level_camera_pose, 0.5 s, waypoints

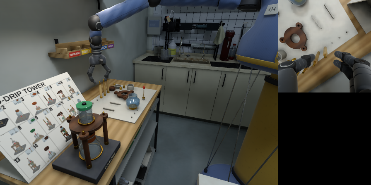R -271 340 988, 0 100 1, -87 1 -48, 58, tips 0 -41 176, 15 40 178, -15 40 178. Base. Camera 492, 0 40 91, 100 -1 0
R432585497500600501413501452058t500500500i500500500m500500500 B500500500

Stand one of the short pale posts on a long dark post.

R433588497501600500414501449041t500508500i500490500m500490500
